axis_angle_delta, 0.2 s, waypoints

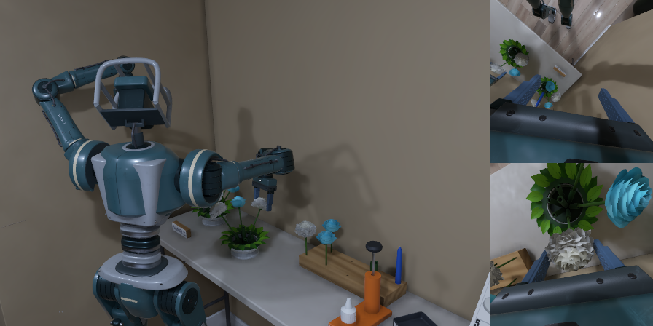R 532 -210 179, -21 5 -98, 55 83 -7, 81. L 340 241 575, 0 0 -100, 0 100 0, 110. Base. Camera -1234 -926 1037, 86 38 -33, 39 -92 -5

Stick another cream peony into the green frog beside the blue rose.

right position: -0.2 0.1 -0.2; rotation: -0.01 0.26 0.96 0.3; gripper: 7.9
left position: 0.0 0.0 0.0
base: 0.0 0.0 0.0
